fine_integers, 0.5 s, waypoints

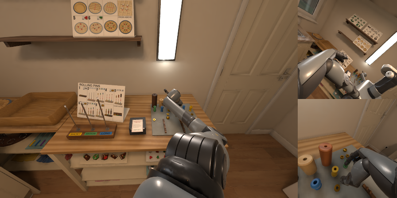R 251 -823 91, 32 -12 -94, -52 -85 -7, 23, tips 17 19 123, 26 73 125, 6 44 75, -13 41 67. L 169 294 632, -27 -93 -24, -96 28 -1, 96, tips 17 13 122, 29 -106 123, 6 -107 125, -18 -107 121. Base. Head -62 34. Camera 92 -78 663, 39 -73 -56, -88 -47 0
25071,-82303,9133,29521,-8511,5374,2255,1711,1932,12347,2588,7285,12496,560,4389,7534,-1312,4054,6709,16908,29445,63225,11449,-15325,9037,9600,1687,1270,12194,2906,-10601,12348,560,-10693,12458,-1799,-10701,12100,0,0,0,-10824,5933

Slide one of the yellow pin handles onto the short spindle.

28173,-83679,5620,29497,-8485,5355,2239,1710,1962,12344,2579,7237,12504,560,4394,7472,-1314,4054,6720,16917,29434,63221,11446,-15324,9035,9600,1684,1264,12196,2906,-10598,12349,560,-10690,12459,-1799,-10702,12099,1,-4,-2,-10803,5935
